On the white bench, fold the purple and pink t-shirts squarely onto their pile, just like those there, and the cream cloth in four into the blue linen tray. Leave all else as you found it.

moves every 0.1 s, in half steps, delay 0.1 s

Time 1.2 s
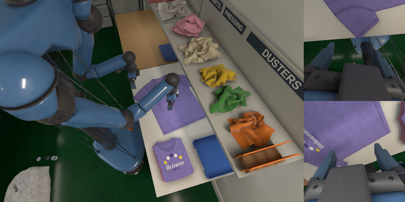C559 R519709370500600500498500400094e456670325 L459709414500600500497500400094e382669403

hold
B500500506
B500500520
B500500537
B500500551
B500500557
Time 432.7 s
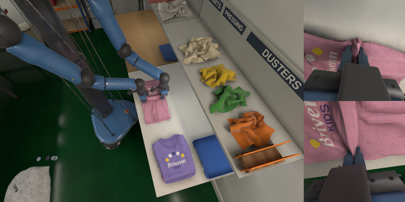C559 R474749398507600502523501403008e399658382 L509749406495600499524500403017e447664445

hold
L498504500500500500494
L498504500500500500494
L500504500500500500495
L500504500500500502495
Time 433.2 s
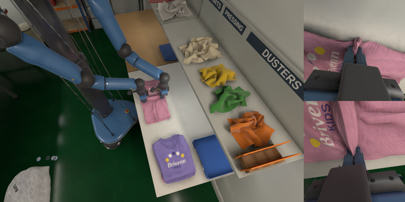C559 R474749398507600502523501403008e399658382 L509749406495600499524500403009e447664445

hold
hold
hold
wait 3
R500490500 L500494500
R500480500498500500500 L500482500499500498500
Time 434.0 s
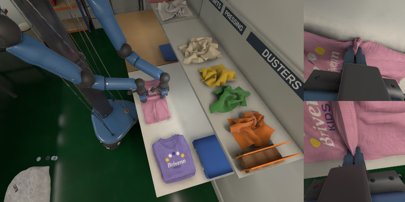C559 R474749398507600502523501403008e399658382 L509749406494600499524500403008e447664445

R498470500497500497500 L498470500497500497500
R498460500497500497500 L498460500497500497500
R498456500 L500456500497500497500
R498458500496500499500 L500458502497500497500
R498462500 L502460500496502499500
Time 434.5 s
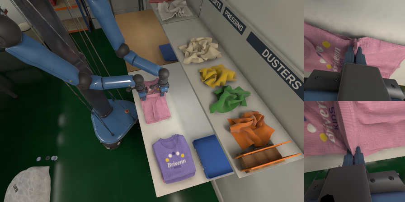C559 R474739397508600500523498403008e394661381 L509739406497600496524496403008e443665448

R498466500497500497500 L502464500496500499500
R500474500 L500474500496500499500
R500482500 L500482500
R500490500 L500490500
hold
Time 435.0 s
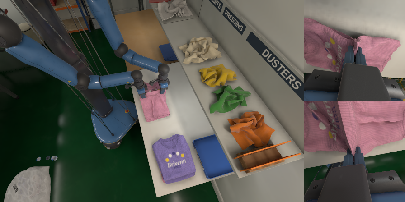C559 R474732398510599498523495403008e391662381 L509732406498600493523493403008e440666449

hold
hold
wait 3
R500484500498500500500 L500484500497500497500
R500468500497500497500 L502466500495500497500
R500450500495500495500 L500450500493500496500
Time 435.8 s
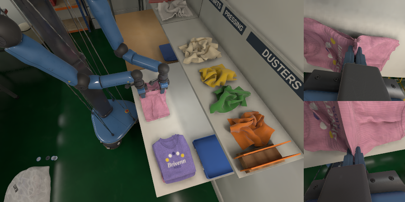C559 R474730398510599497523495403008e391662381 L509730406499600492523492403008e440666450

R500438500493500494500 L500438500491500496500
R500432500493500494500 L500432500491500496500
R501432502493500496500 L502432500491500496500
R502432500493500496500 L502432500489500495500
R504432501493500494500 L502434500489500493500
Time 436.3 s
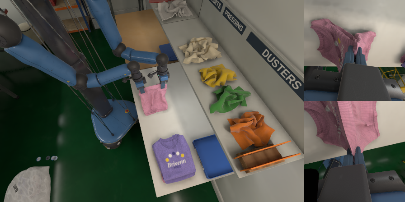C559 R474714398515599491523488403008e389663381 L509713406503599484523483404008e437667452

R502432500493500494500 L504434501491498494500
R502432500493500494500 L502432500491498494500
R502432499493500494500 L502430500491500494500
R502432500495500495500 L502432500491500494500
R502438500495502497500 L502438500491500494500
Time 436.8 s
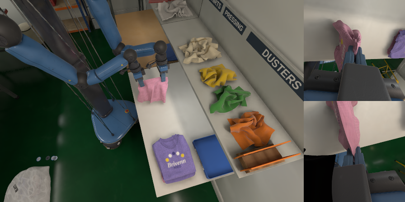C559 R475697398520597486522482404008e390662383 L510696407509597476522474406008e437667453

R502446500495502497500 L502446500491500494500
R502456500497500497500 L502458500493500494500
R502470500 L502470500
R500484500498500500500 L500484500
L500494498498500500500
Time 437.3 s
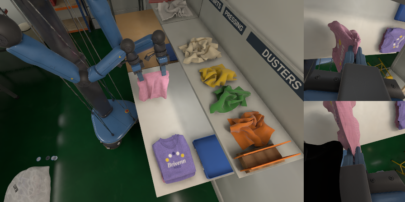C559 R476681398523596482521477405008e394660385 L510681407514594469521467408008e439667452

hold
R500500500 L500500500
hold
hold
hold
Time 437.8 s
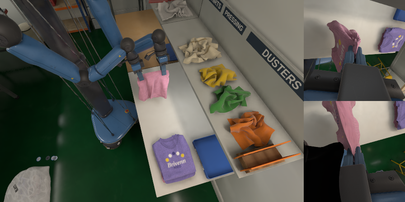C559 R476681398523596482521477405008e394660385 L511680407514594468521466408008e439667452

hold
hold
hold
hold
hold
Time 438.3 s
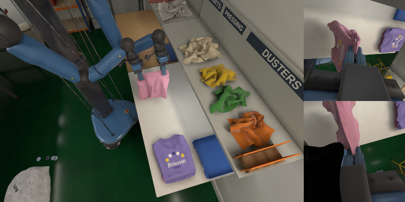C559 R476681398523596482521477405008e394660385 L511681407514594468521466408008e439667452

B502498500
B507494500
B513490500
B518485500
B522481500
